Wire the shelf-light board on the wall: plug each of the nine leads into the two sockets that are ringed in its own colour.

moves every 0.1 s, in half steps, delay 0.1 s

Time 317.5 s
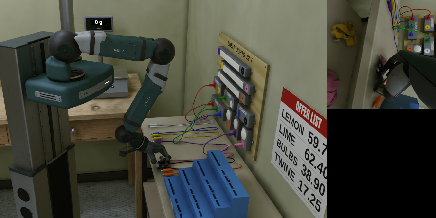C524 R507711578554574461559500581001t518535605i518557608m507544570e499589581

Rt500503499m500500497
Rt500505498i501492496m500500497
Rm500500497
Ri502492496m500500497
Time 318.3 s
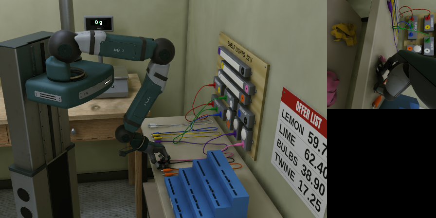C524 R507711578554574461559500581000t518535606i519557609m507544564e499589581

Ri501490494
Rt501506497i502491495
hold
hold
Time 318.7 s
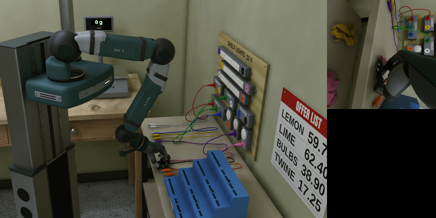C524 R507711578554575461559500581001t518535606i518556609m507545563e499589581

hold
Rt501508497i502490494
Rt501510496i502488493
R500486500
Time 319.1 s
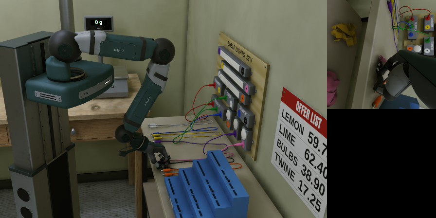C524 R507711578554574461559500581001t518535606i519556609m507545563e499589581

R499464502502500501500
R506456524511504509500t500509496i500489493
R512466555525510523500t500505498i499492495m500500499
R518482578534518533500i500493496
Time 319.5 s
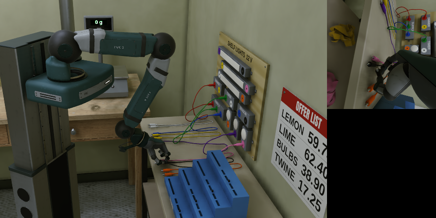C524 R507705581550579464560498580001t518535606i518556610m507545563e499578585

R520494594538524539500
R519506592534526539500i502492495
R515516581527526535500t501507497
R510524556518518525500t501508497i502491494
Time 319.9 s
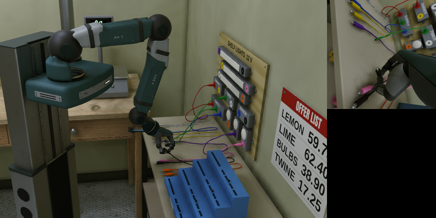C524 R510705600522595479573498568001t518535606i519556610m507545562e494568595

R501530530t501508496i502490493
R495530513t500507497i501491494
R493522508t500504498i500493496
R495512507500498500500t500504499m500500501
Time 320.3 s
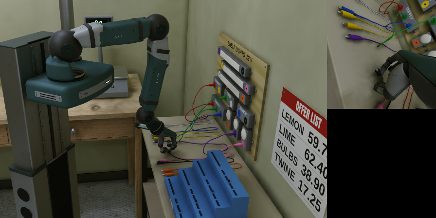C524 R510711606513598484577500563001t518535606i519556609m507545562e494572598

Ri501494497
Rt501505498i501494496
Rt501506498i501493496
Rt501507497
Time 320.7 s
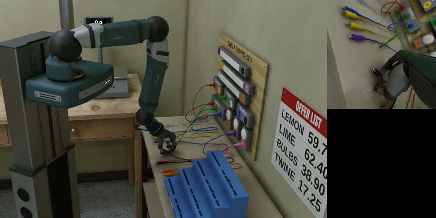C524 R510712606513598484577500564001t517534606i518556609m507545563e494572598

R498502499t501503499i501496498
Rt500499500i500501500
Rt500497500i500503500
Rt500495501i500505500
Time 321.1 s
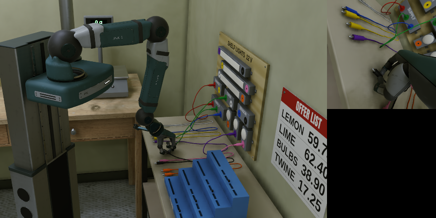C524 R509712606513598484577500564002t517534606i518556609m507545563e494572598

Rt500491501i499510499m500499503
Rt500494501i499510499m500499507
Rt500499500m500498507
Ri499501499m499500506
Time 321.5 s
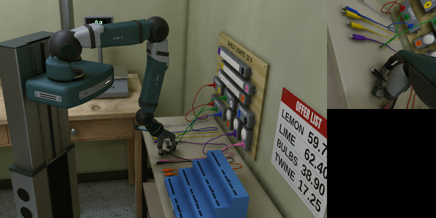C524 R509712606513598484577500564014t517526607i518566608m507544568e494573598

Ri500498500m499500505
hold
hold
R495500502500498500500t500501500
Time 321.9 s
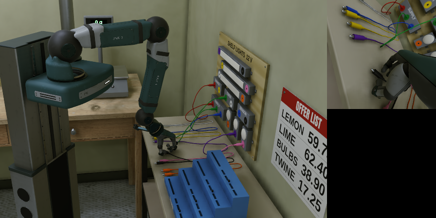C524 R509712606513598484577500564011t517528607i518566608m506543573e494573598

R491500505
R487500506500496500500
R487500506
hold
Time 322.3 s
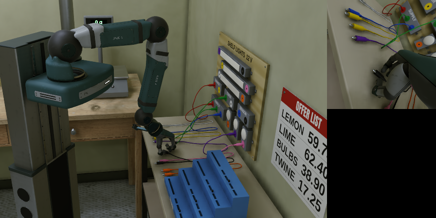C524 R508712607513598484576500566010t517529607i518566608m506543574e493573600

hold
hold
Rt500504500i500495500
hold
Ri501495500
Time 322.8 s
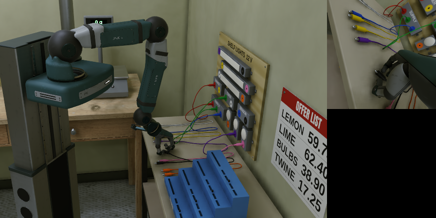C524 R507712608513598484575500566008t517531607i518564608m506543574e493573600

Rt501502500i501494500
hold
Rt500498500i500495500
Rt500498499i500499499
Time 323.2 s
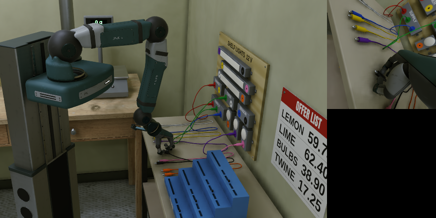C524 R507712608513598484575500566002t518533607i519558609m506543574e493573600

Rt500502498i500497498m500500499
Rt500507497i501494496m500500497
Rt501509496i502492495
Rm500500497
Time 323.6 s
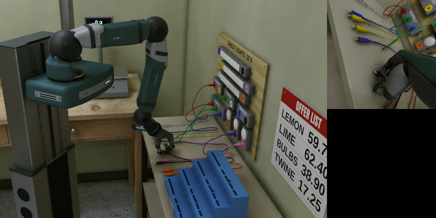C524 R507712608513598484575500566001t518534606i519556607m506543572e493573600

Rt501507497i502491496m500500497
Rm500500497
Rm500500497
Rt500507497m500500497
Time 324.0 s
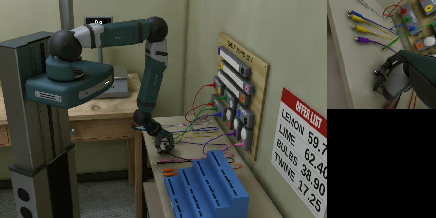C524 R507712608513598484575500566000t518535606i520556608m506543568e493573600

hold
R500500500504504501500m501500497
R500500500507510505500
R500500500511520509500
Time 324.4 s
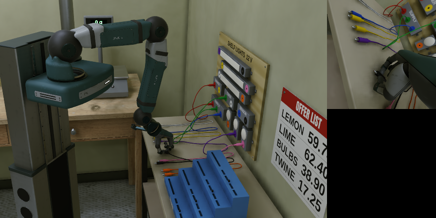C524 R507712608512598485577500564000t518535606i520556608m506543565e493573600

R501500498519532512500t501507497i500491494m500501499
R501500498526542515500
R499500497531548515500
R499502497533550513500
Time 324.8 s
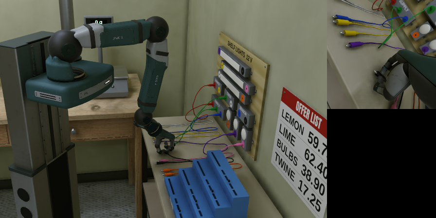C524 R507713608501600498590500544000t518535606i519556608m507544563e494573598

R500502496535550510500
R499502497537550509500
R499502497539550505500
R497504497541548499500
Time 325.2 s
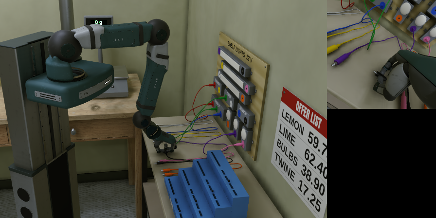C524 R506713609498597524600500509000t518535606i519555608m507544563e495577596

R497504497543544496500
R496504499545542495500
R498504499547538491500
R499504497541530489500
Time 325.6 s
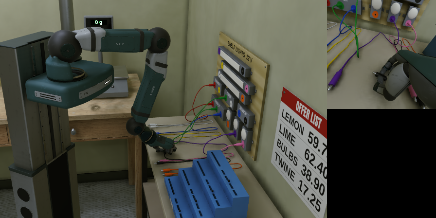C524 R506712610511585552598500478000t518535606i519555608m507544563e495587595

R499504497530520490500
R498504499520512493500
R498502499513506494500
R500502500
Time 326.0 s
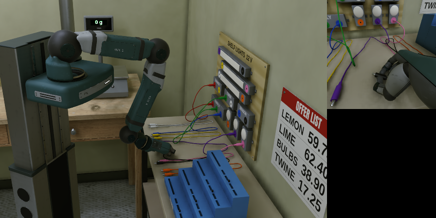C524 R507712610524572565594501465001t518534606i519555608m507544563e495594595

R500502500
R500502500500500500500
hold
hold
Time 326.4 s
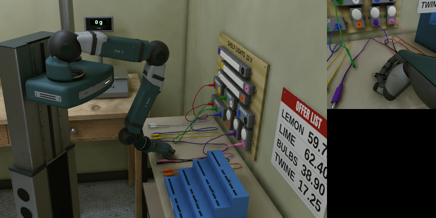C524 R507712610525571566593500464001t518534606i519555608m507544563e495594595

hold
Rt501514492i503487491
Rt502521487i505480485
Rt502523485i505479483
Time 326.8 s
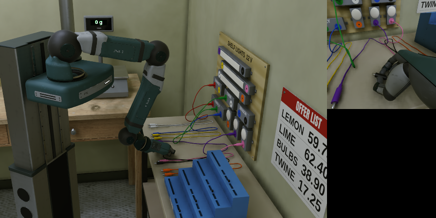C524 R507712610525571566593500464000t518534606i519555608m507544563e495594595

Rt502524484i505477482m500501500
hold
R498498499
R499478502500500500500m500500499
R504454501502502501500
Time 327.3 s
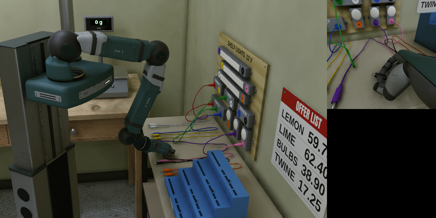C524 R507712610525571566593501464001t518535607i519555608m507545563e495593595

R517432494504508506500
R534424486508516512500
R559426476515528521500
R580432468521538528500
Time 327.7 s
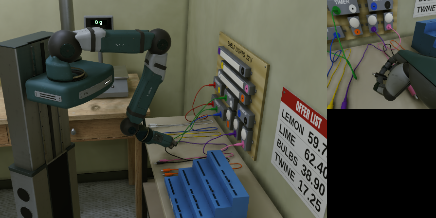C524 R512698608526569567590508457000t518535607i519555609m507545562e497575591

R588434462522542531500
R591434461521542532500
R590434459520542530500
R590434459520542530500
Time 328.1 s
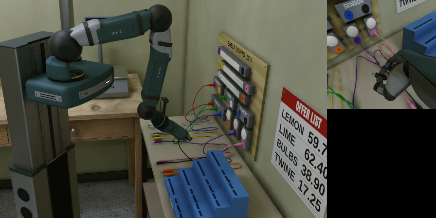C524 R530684601532565569569535436000t518535607i519555609m507545562e494552582

R590434459520544530500
R592434459519544527500
R590434459517542526500
R589438460516540526500
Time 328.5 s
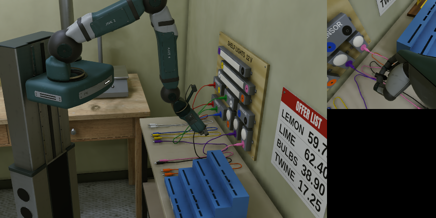C524 R549670594541562567538556426000t518535607i519555609m507545562e489538575

R587452470513534520500
R583472482509524515500
R576494494505512509500
R566506501
